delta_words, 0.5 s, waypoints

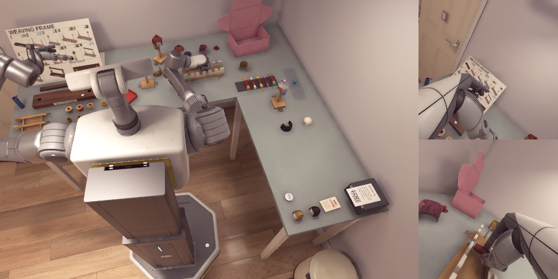R -26 1114 1181, 36 91 20, 88 -40 25, 4, tips 16 34 135, 18 59 135, 7 49 68, -11 46 60. L -614 756 899, 56 43 71, 82 -14 -56, 104, tips 9 10 133, 25 -112 135, 6 -113 135, -11 -113 131. Base. Camera 1954, -1 85 53, 100 1 0

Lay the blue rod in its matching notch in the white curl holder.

R right 1 down 2 tipaway 0 open 3t500498500i500502500m500499500r500500500 L away 1 B500500500
